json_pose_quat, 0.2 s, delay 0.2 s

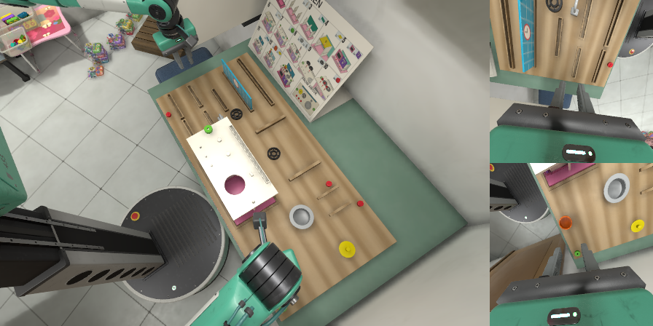R 323 -372 990, 1 0 -100, 96 -27 0, 38. L 478 260 977, 0 0 -100, -100 7 0, 23. Base. Camera 320 -348 1620, 16 32 -93, 81 -58 -6
{"right": {"position": [0.323, -0.372, 0.990], "rotation": [0.000, 0.798, 0.603, 0.003], "gripper": 0.038}, "left": {"position": [0.478, 0.260, 0.977], "rotation": [0.002, -0.682, 0.732, -0.001], "gripper": 0.023}, "base": [0.000, 0.000, 0.000]}

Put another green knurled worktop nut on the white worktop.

{"right": {"position": [0.303, -0.464, 0.939], "rotation": [0.002, 0.812, 0.584, 0.001]}}
